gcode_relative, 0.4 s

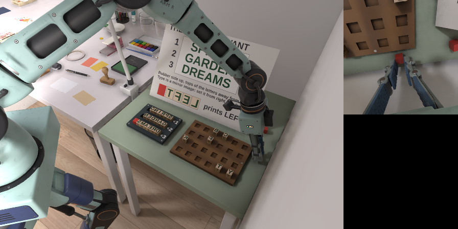R 676 32 36, 25 -20 -95, 62 79 -1, 17. Base. Camera 316 -364 673, 14 69 -71, 98 -21 -1

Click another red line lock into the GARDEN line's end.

G91 G1 X-1.2 Y0.6 Z24.7 A0.0 B0.0 C0.8 S0.2
